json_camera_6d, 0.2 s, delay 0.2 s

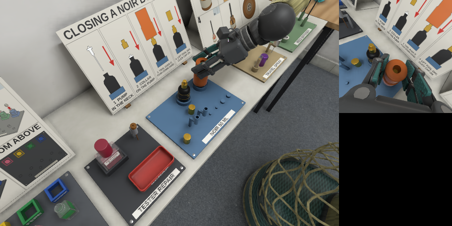R 103 -155 619, -70 31 64, 15 -82 56, 43. Base. Camera 524, -2 -56 -83
{"arm": {"position": [0.103, -0.155, 0.619], "rotation": [-0.696, -0.484, -0.530, 0.146, -0.819, 0.556], "gripper": 0.043}, "base": [0.000, 0.000, 0.000]}

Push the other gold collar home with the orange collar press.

{"arm": {"position": [0.102, -0.154, 0.622], "rotation": [-0.699, -0.483, -0.527, 0.147, -0.819, 0.555], "gripper": 0.033}, "base": [0.000, 0.000, 0.000]}
